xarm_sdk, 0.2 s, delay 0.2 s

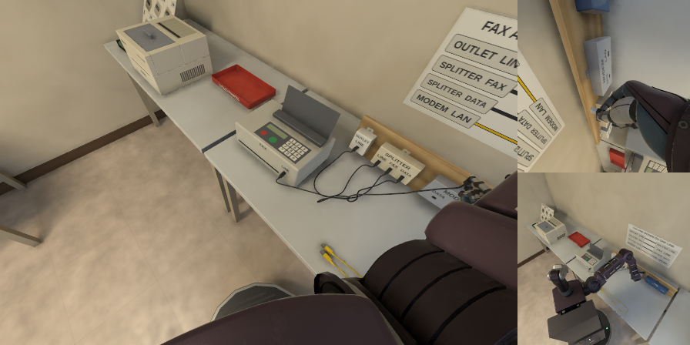R 207 -627 215, 92 -39 4, 1 -7 -100, 0, tips 12 39 105, 12 57 105, 5 38 53, -8 36 47, -18 35 43. Base. Head -19 55. Camera 116 -31 656, 54 -18 -82, -32 -95 -1
arm.set_servo_cartesian([207.2, -626.5, 215.4, -88.0, -3.2, -113.3])
arm.set_gripper_position(0)
arm.move_thumb(11.7, 39.0, 104.7)
arm.move_index(12.4, 57.1, 105.3)
arm.move_middle(5.0, 37.5, 52.9)
arm.move_ring(-8.2, 36.4, 47.0)
arm.move_little(-18.1, 35.1, 43.1)
base.move(0.0, 0.0, 0.0)
head.move(-18.7, 55.2)

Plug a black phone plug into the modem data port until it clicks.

arm.set_servo_cartesian([208.0, -624.7, 216.6, -88.0, -3.3, -113.3])
arm.move_thumb(14.2, 48.7, 101.4)
arm.move_index(13.4, 48.7, 103.3)
arm.move_middle(5.0, 37.4, 52.9)
arm.move_ring(-8.3, 36.4, 46.8)
arm.move_little(-17.8, 35.1, 43.3)
base.move(-0.1, -1.7, 0.2)
